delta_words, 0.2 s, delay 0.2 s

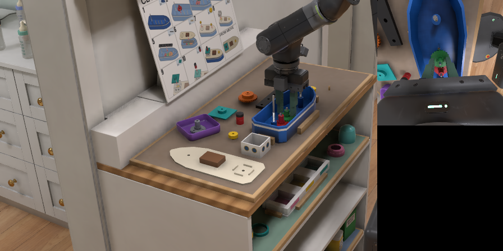R 209 800 1561, 0 100 0, 83 0 -56, 28. Base. Camera 857, -4 47 88, 100 8 0

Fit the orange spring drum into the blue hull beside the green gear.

R left 3 up 32 away 5 cw 1 open 21 B500500500
